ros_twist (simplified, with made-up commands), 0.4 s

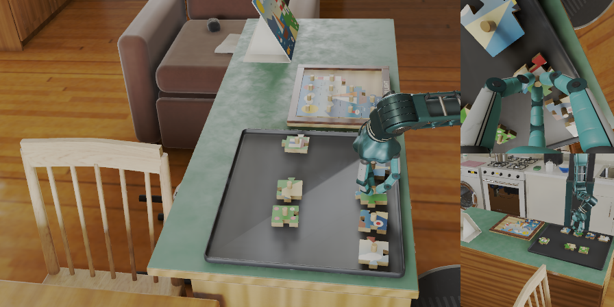R 364 44 33, 0 0 -100, -24 97 0, 10, tips 0 -13 152, 12 7 153, -12 7 153. Base. Camera 618 1096 879, 5 -82 -57, -100 0 -7

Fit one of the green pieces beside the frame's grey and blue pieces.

twist: {linear: {x: 0.000, y: 0.000, z: 0.032}, angular: {x: 0.00, y: 0.00, z: 0.00}}
gripper: {position: 0.000}
thumb: {thumb_x: 0.000, thumb_y: 0.016, thumb_z: -0.006}
index: {index_x: -0.018, index_y: -0.012, index_z: -0.010}
middle: {middle_x: 0.018, middle_y: -0.012, middle_z: -0.010}
cmd_vel: {linear: {x: 0.000, y: 0.000}, angular: {z: 0.000}}
